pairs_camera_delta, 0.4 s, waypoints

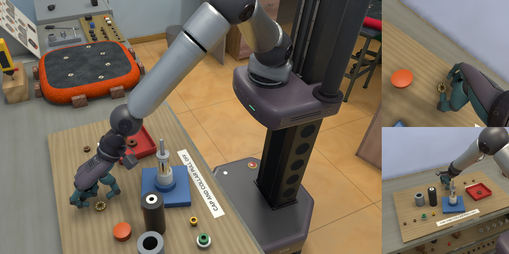R -234 193 800, 5 81 58, -90 29 -33, 26, tips 16 18 106, 16 75 108, 6 44 74, -10 40 66, -21 39 60. Camera 1478, 0 -76 -65

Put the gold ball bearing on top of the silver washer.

position x=+0 y=+16 z=+14 grip=-8 thumb thumb_x=+0 thumb_y=+5 thumb_z=+0 index index_x=+0 index_y=-7 index_z=+0 middle middle_x=-1 middle_y=+0 middle_z=+0 ring ring_x=+0 ring_y=+0 ring_z=+0 little little_x=+0 little_y=+0 little_z=+0
